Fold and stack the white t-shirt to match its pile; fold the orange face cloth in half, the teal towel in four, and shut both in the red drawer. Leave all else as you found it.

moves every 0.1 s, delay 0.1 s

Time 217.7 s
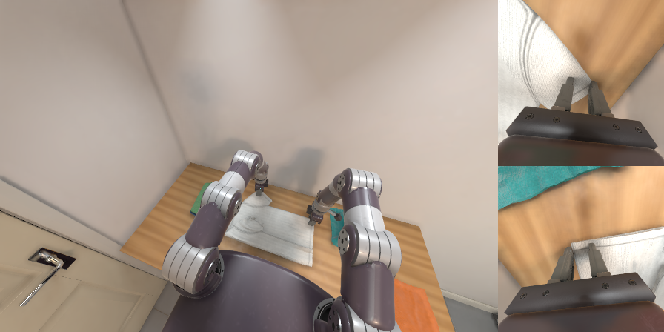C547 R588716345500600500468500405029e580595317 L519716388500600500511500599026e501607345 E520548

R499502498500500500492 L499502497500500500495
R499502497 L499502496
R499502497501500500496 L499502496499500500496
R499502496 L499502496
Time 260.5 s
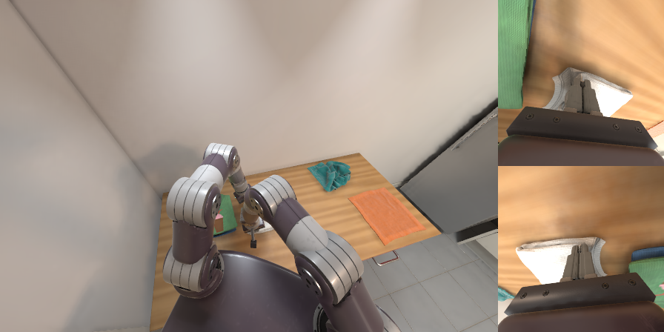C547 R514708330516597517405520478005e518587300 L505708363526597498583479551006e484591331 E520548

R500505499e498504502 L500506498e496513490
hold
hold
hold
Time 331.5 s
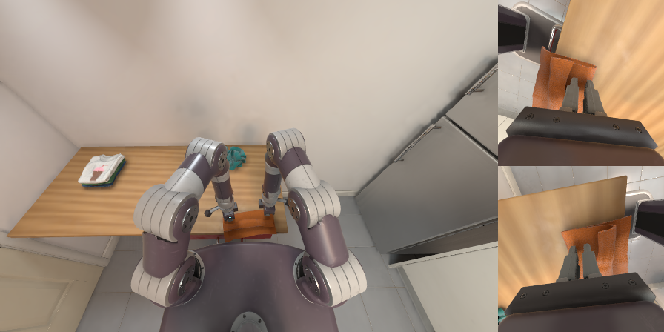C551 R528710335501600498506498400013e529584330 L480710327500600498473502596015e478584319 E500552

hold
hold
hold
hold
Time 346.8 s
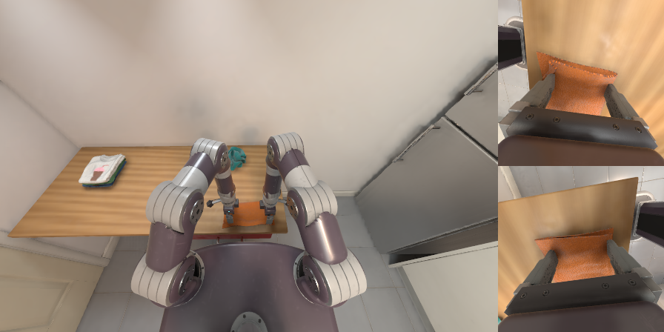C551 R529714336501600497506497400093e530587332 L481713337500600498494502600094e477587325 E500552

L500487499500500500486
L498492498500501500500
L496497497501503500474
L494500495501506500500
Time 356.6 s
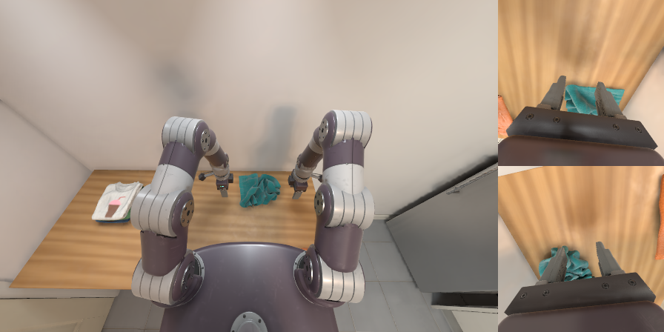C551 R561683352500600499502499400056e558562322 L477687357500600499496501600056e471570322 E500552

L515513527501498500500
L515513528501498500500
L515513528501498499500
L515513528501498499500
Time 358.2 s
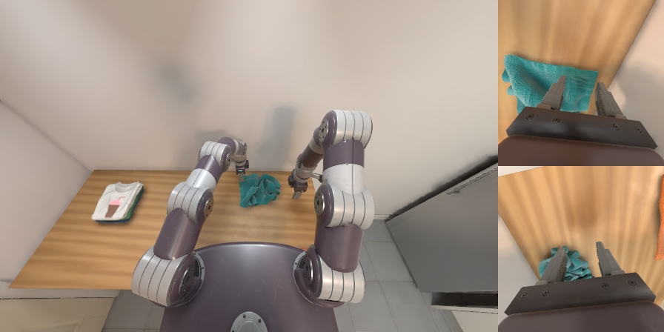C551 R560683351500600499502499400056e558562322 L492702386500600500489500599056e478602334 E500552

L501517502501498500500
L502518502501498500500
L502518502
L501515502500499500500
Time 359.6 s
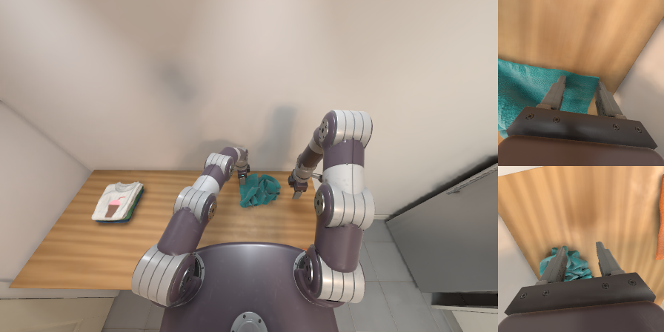C551 R560683351500600499502499400056e558562322 L493714388500600500486500599056e479615335 E500552

L499502500
L499503499
hold
L499503498
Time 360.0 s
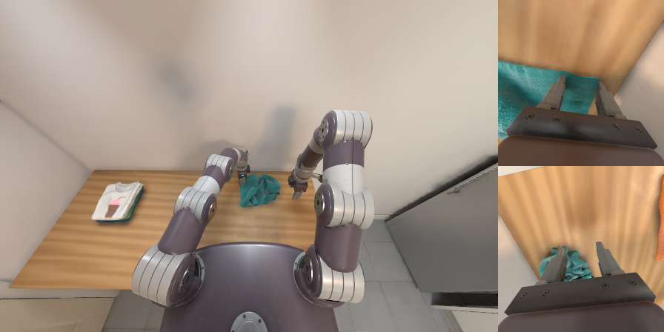C551 R560683351500600499502499400056e558562322 L493715389500600500486500599056e479616335 E500552

L499503498500500500495
hold
hold
hold
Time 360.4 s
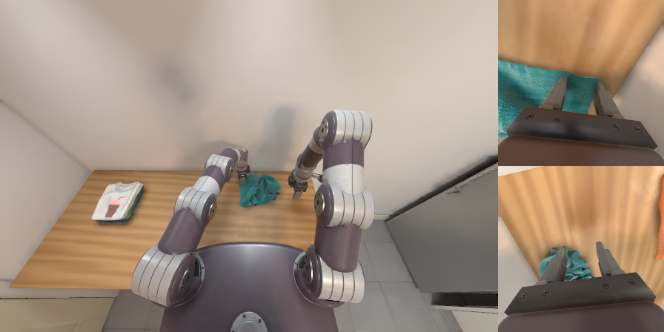C551 R560683352500600499502499400056e558562322 L493715389500600500486500599051e479616335 E500552

L500503497500500500495
hold
L499503497500500500495
L499503496
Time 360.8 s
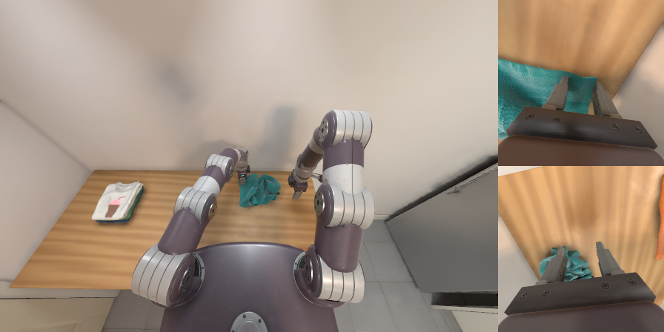C551 R560683352500600499502499400056e558562322 L493715389500600501486499599042e479616335 E500552

L499503496500499500495
hold
L500503497500500500496
L500502496
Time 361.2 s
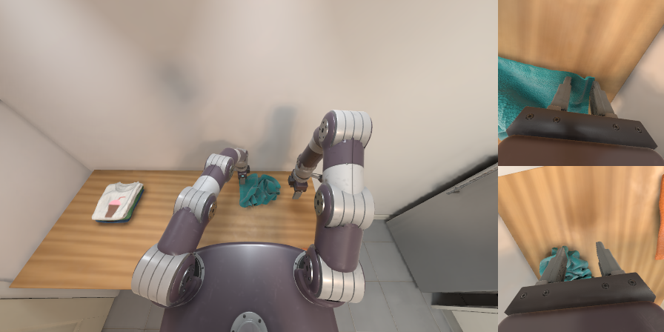C551 R560683352500600499502499400056e558562322 L493715388500600501485499599033e479615335 E500552

hold
L499503497
hold
hold
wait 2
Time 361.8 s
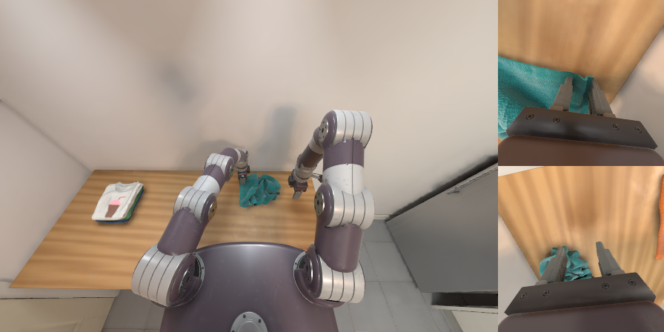C551 R560683352500600499502499400056e558562322 L493715388500600501485499599033e479615335 E500552

hold
hold
hold
hold
L499504497
hold
L499503497
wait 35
L499503497499500500495
L499503496
L499503497500500500500
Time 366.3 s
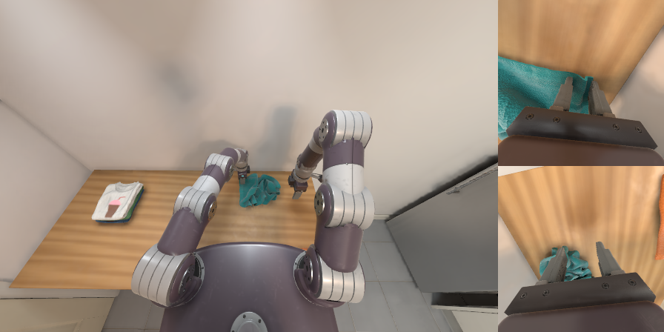C551 R560683352500600499502499400056e558562322 L493715388500600500485500599028e479615335 E500552

L499503497
L499503496500500500495
hold
L500503497500500500495
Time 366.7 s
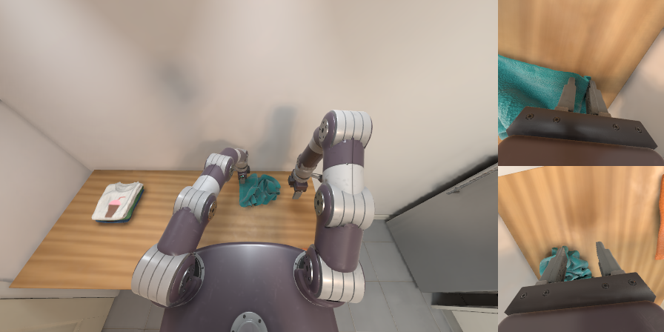C551 R560683352500600499502499400056e558562322 L494715388500600501485499599023e479614335 E500552

L500503496
L500503496500500500495
hold
L499503497499500500493
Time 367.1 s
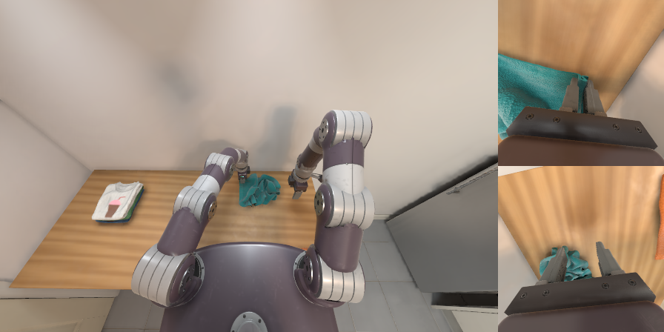C551 R561683352500600499502499400056e558562322 L494715387500600501485499599015e480614335 E500552

L499503496499500500493
L499503495500500500494
L499503495500500500494
L499503496499500500494
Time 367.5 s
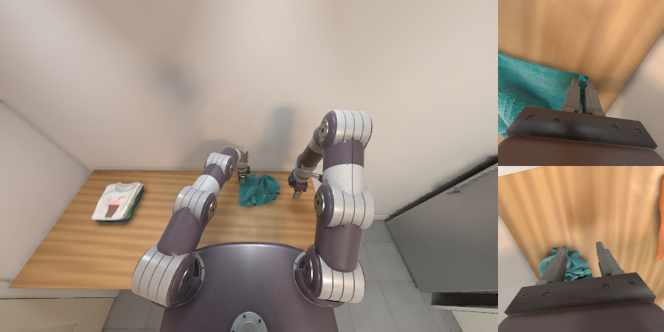C551 R560683351500600499502499400056e558562322 L494715387500600501485499599011e480613335 E500552

hold
hold
R495500499500504500500 L497498496500499500500
R491501497500509500500 L494492494499497500500
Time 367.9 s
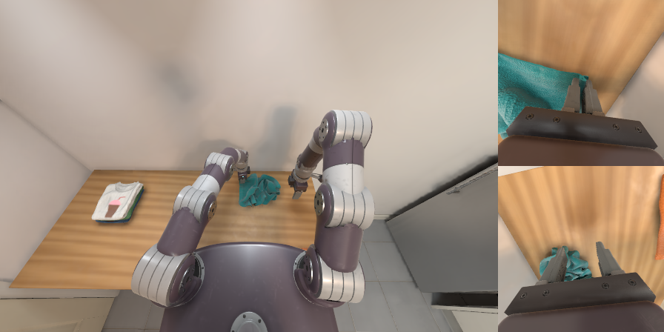C551 R560683351500600499502499400056e557562322 L494715387500600501485499599011e479612335 E500552

R486502495500513500500 L490487494499495500500
R483502495500516500500 L487484494499493500500
R482502495500518500500 L486485493500493500500
R482503494500518500500 L485488493500493500500
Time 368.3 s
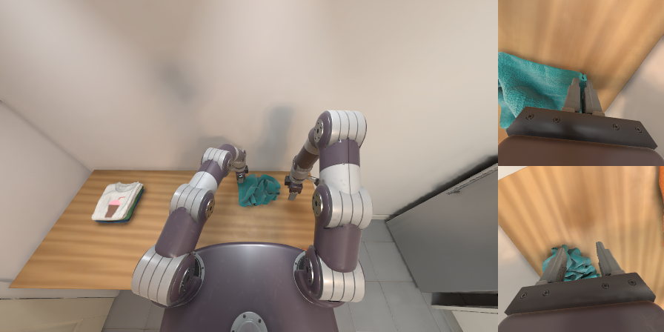C551 R554684350500600499481499402056e553563322 L490710384500600500477500597011e477604334 E500552

R482503494500518500500 L484492493499493500500
R482503494500518500497 L484495493499492500500
R482503495501518500500 L484497493500492500500
R482503495501517500500 L484497494500493501500
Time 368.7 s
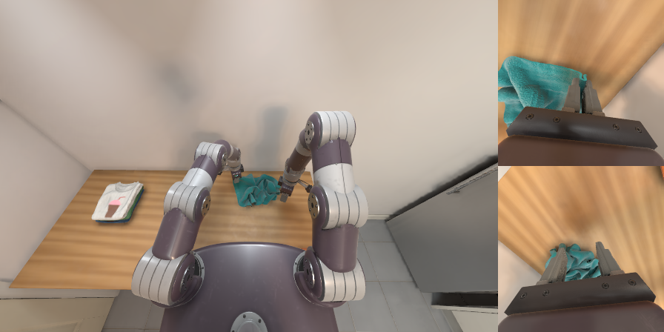C551 R547686348500600499456499410053e548564322 L483707382501600500467501594011e473599334 E500552

R482503494500517500500 L484497494500493501500
R482503494500518500500 L484497494500492500500
R482503495500518500500 L484498493500492500500
R482503495500518500500 L485497494500493500500
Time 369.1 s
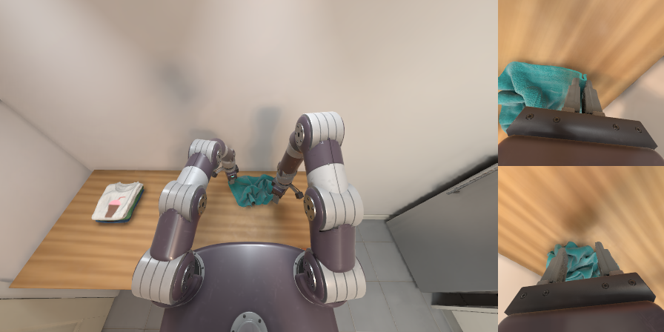C551 R539687346500600500434500425053e542564322 L477706380500600500456500590011e469596334 E500552

R482503494500518500500 L485498493499493500500
R483503494500518500500 L485498493499492500500
R483503495500518500500 L484498493500492501500
R482503495500518500500 L484497494500493501500
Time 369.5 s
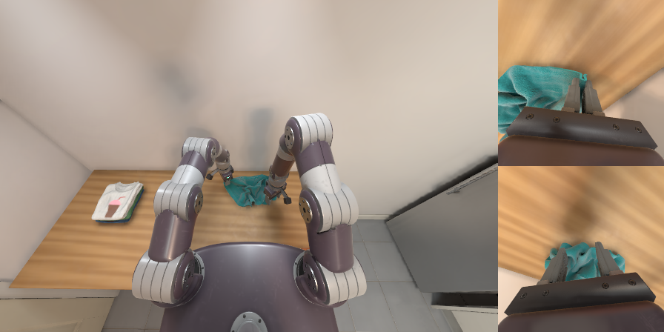C551 R531689343500600500415500447053e537566322 L469706377500600499446500584011e466594334 E500552

R482503494501518501500 L484497494500493500500
R483503494501518501497 L485497494500492500500
R483503494500518500500 L485497493500492500500
R482503495500518500500 L485497494500493500500
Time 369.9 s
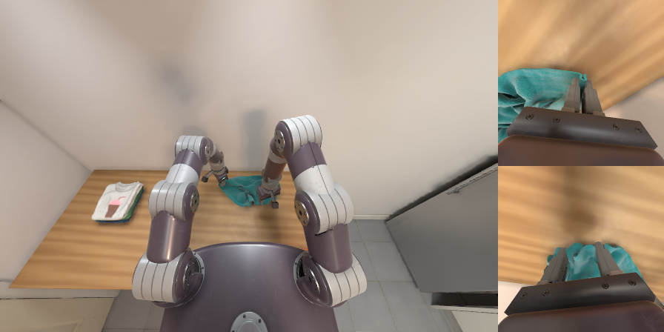C551 R525691342500600500405500468050e531567321 L464705375500600500438500578011e461591333 E500552

R482503495500517500500 L485498494500493500500
R483503495500517500500 L485497494500493501500
R486502495500515500500 L487497494500494501500
R490501496500511501500 L491498495500495500500
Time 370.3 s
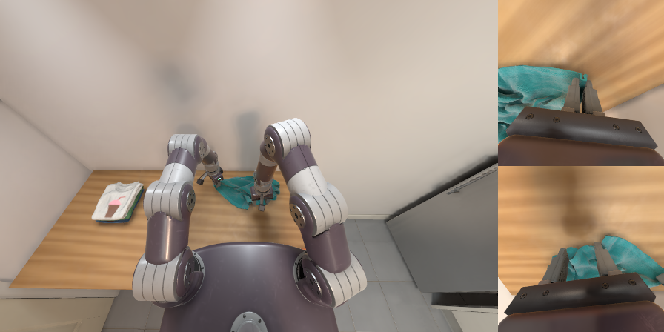C551 R517692340501600500400501493050e525569320 L457704372500600500430500571011e458590332 E500552

R495500497500506501500 L495499497
L499499499
hold
hold
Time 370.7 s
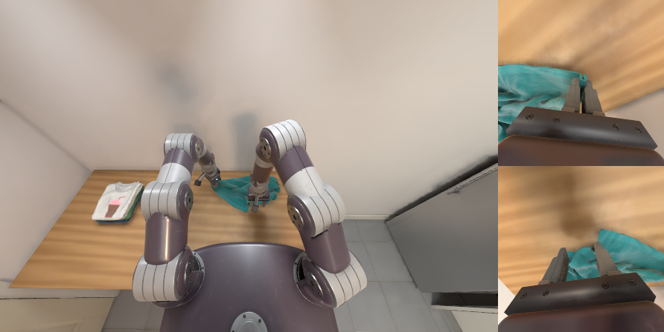C551 R515693339500600500400500501050e525569319 L455704372500600500428500569011e457589332 E500552

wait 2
R501499499
L501498500
hold
L501499499
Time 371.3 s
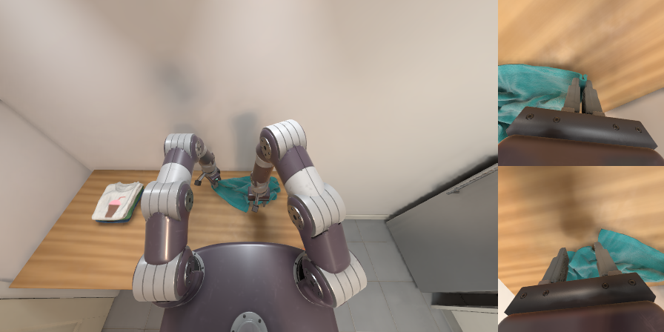C551 R515692339500600500400500501050e525569319 L456704372500600500428500569011e457589332 E500552

hold
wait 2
R496502501500503500500
R490506503500507500503
R484509505500511500500
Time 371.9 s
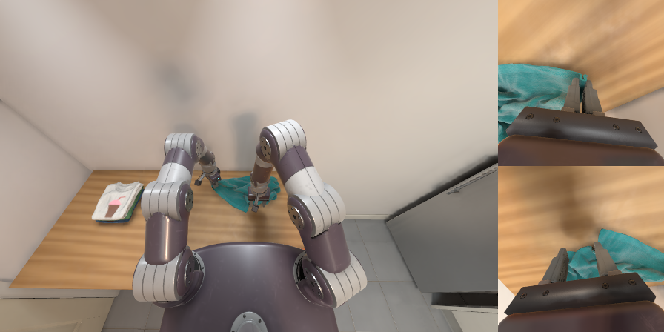C551 R514693340500600500400500504051e523570320 L456704372500600500428500569011e457589332 E500552

R480511506501514500500
R477512507501515500500
R477512506500515500500
R478512506500514500500
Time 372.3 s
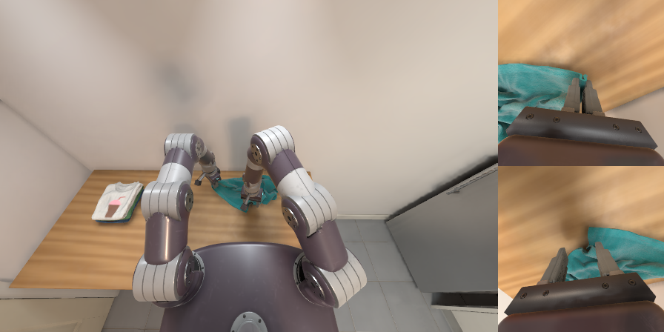C551 R505698342500600500403501524053e517577320 L456704372500600500428500569011e457589332 E500552

R479513506501514500503
R481519506501512501500
R485525504500509501500
R493526502500505501500
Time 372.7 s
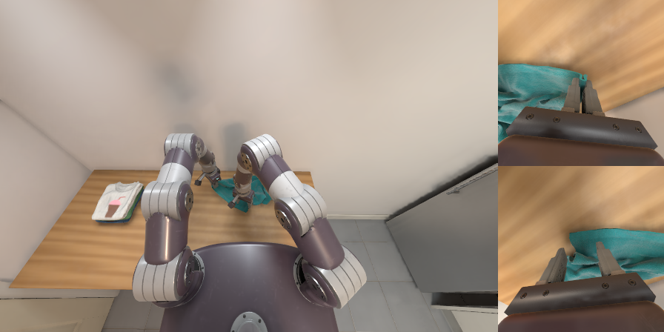C551 R497706345501600500409501542056e511586322 L456704372500600500428500569011e457589332 E500552

R499522500
R501513499
hold
R501499499501500500500
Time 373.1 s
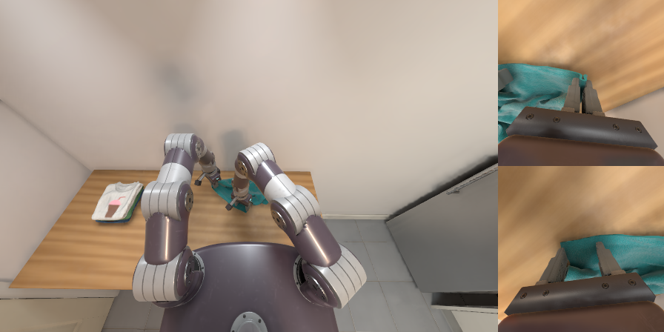C551 R495714345500600500410500544056e510592323 L456704372500600500428500569011e457589332 E500552

hold
hold
hold
R500501499
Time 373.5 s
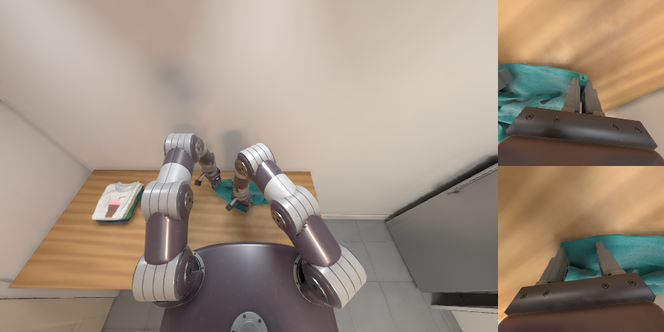C551 R495714345500600500410500544056e510592323 L456704372500600500428500569011e457589332 E500552

R500502499
R501502499
R501502499
R501502499
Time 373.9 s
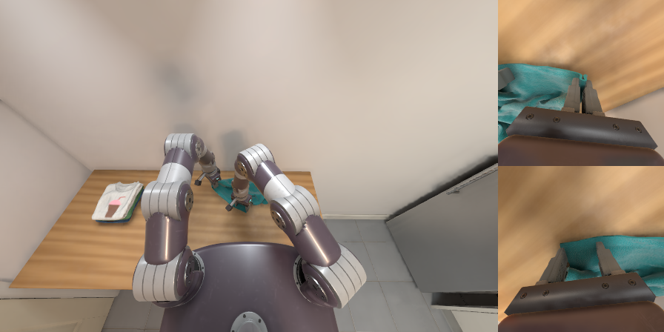C551 R495715345500600500410500544056e510593323 L456704372500600500428500569011e457589332 E500552

R501502499
R501503499
R501502499500500500495
R500502500
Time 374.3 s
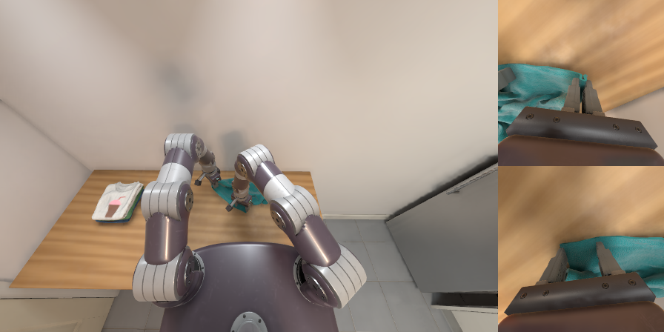C551 R495715346500600501410500544051e510593323 L456704372500600500428500569011e457589333 E500552

R500502500500500500494
R500502500
R500502499500500499495
hold
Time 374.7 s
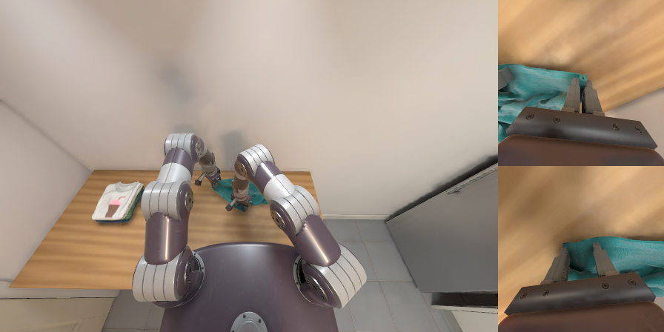C551 R495715346500600501410500544040e510593323 L456704372500600500428500569011e457589332 E500552

R500502499499500500495
R499502499
R499502499500500500494
hold
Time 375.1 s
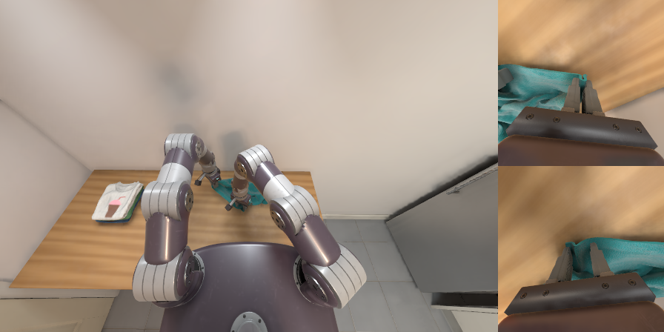C551 R494715346500600500410500544029e509594323 L456704372500600500428500569011e457589332 E500552

R500502499500500500495
hold
R500502499500500500494
R499503499
